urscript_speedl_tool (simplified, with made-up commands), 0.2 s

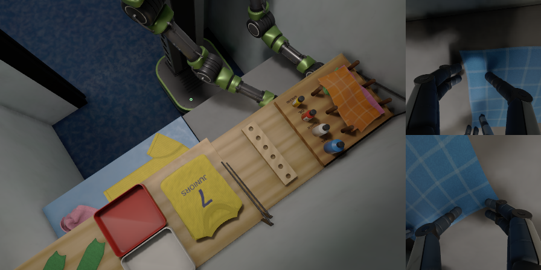R 404 1372 350, 4 100 -2, -100 4 -6, 42, tips 0 -30 146, 12 29 147, -12 29 147. L 537 1371 433, 4 100 -2, 39 -3 -92, 42, tips 0 30 145, 12 -29 147, -12 -29 147. Base. Camera 1376, 0 98 19, 100 0 0

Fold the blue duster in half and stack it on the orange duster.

right: speedl(in_tool([0.040, -0.028, 0.021, -0.12, -0.09, -0.01]), a=5)
right: rq_move(171)
right: set_thumb([0.000, 0.000, 0.000])
right: set_index([0.000, 0.000, 0.000])
right: set_middle([0.000, 0.000, 0.000])
left: speedl(in_tool([0.012, 0.047, 0.019, 0.13, -0.07, 0.00]), a=5)
left: rq_move(170)
left: set_thumb([0.000, 0.000, 0.000])
left: set_index([0.000, 0.000, 0.000])
left: set_middle([0.000, 0.000, 0.000])
set_base([0.000, 0.000, 0.00])
